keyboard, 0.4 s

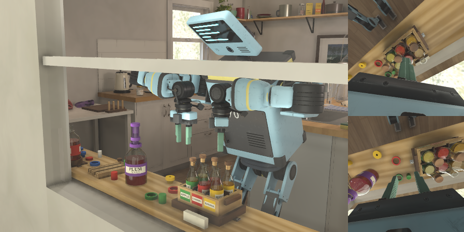R 40 359 1447, 1 100 -1, 70 -1 -72, 44. L 175 355 1313, 0 100 0, -10 0 -100, 0. Base. Camera 599, 0 18 98, 100 0 0

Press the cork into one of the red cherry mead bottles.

R> a36 f29 w81 L> a19 f14 w19
